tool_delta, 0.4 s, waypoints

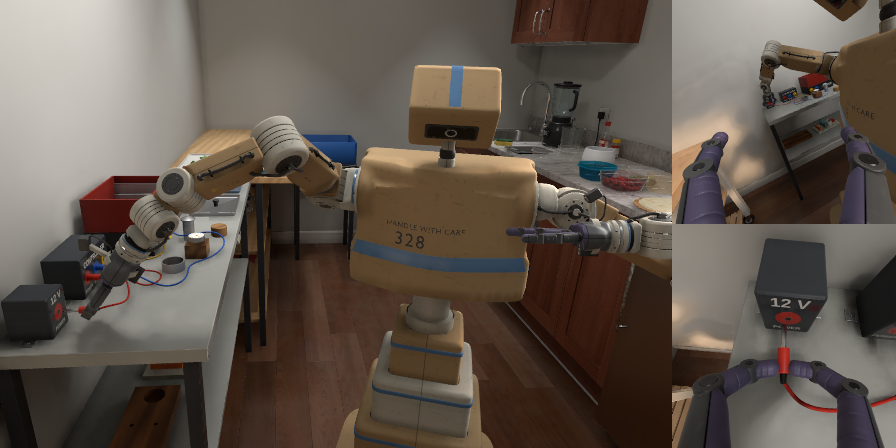R -467 485 812, -59 80 -9, -16 0 99, 8, tips 0 -13 130, 0 12 131. L 356 310 832, -98 7 17, 18 27 95, 126, tips 0 75 146, 0 -74 147. Base. Camera 525, 1 34 94, 100 -3 0

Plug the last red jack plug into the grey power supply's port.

R502498504496501505492t500523481i500465466 L500500501 B500500500
